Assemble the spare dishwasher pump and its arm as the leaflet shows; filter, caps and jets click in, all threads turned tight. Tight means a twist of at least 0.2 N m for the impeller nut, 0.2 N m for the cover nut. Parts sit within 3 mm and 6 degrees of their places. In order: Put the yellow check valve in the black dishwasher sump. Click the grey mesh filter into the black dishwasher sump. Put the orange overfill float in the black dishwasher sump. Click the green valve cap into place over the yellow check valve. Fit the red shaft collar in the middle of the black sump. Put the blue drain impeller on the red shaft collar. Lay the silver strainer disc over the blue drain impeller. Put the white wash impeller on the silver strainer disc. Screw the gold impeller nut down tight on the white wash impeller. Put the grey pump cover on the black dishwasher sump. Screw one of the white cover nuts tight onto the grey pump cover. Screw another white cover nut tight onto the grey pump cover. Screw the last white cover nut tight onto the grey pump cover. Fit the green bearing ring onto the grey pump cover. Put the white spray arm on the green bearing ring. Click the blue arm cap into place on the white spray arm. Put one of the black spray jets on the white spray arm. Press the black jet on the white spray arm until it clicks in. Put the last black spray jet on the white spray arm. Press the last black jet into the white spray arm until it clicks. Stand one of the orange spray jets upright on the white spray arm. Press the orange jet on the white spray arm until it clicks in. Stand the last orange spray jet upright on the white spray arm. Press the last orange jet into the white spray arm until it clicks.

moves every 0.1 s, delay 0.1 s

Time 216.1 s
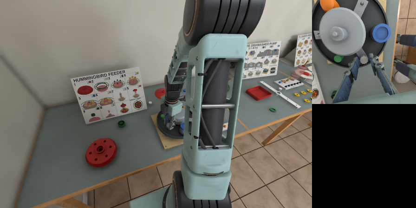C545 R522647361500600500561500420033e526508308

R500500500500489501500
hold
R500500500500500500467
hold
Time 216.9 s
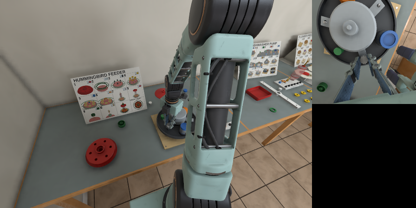C545 R522647361500600500575500433023e529508308

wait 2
R500500500500522500500e490499499
R500500500500544499500
R500500500500551499500
R500500500500551499500
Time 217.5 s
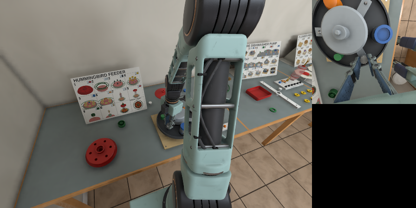C545 R522647361500600500549500413023e526508308

R500500500500552499500
R500500500499552500500
R500500500499550500500
R500500500499551500500
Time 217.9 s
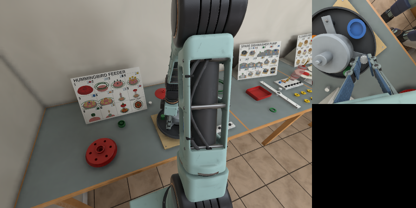C545 R522648361499600501474500403023e520508307

R500500500499552500500
R500500500499552500500
R500500500499551500500
R500500500499551500500
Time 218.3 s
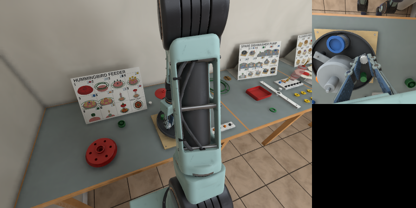C545 R522648361499600501414500450023e514508307

R500500500499551500500e482503500
R500500500500551500500
R501499500500551500500
R501499500500552500500
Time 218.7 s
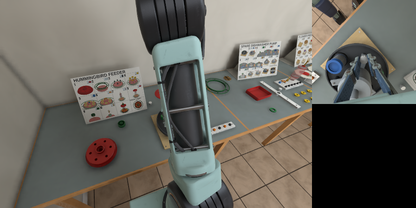C545 R522648361499600501403499524023e507510307

R501499500500551500500
R501499500500551500500
R501499500500551500500
R501499500500551500500
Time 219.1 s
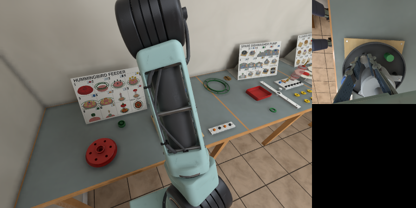C545 R522648361499600501449499586023e501511307

R501499500500551499500e476509499
R501499500500551499500
R501499501499551499500
R501499501499552500500
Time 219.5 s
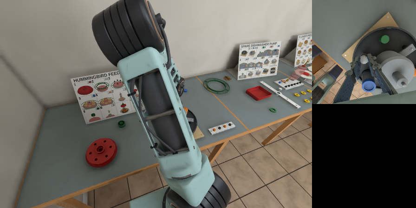C545 R522648360499600501523499597023e492515307

R500499501500552500500
R500499501501552499500
R501499501501553499500
R501499501500550500500e477516500
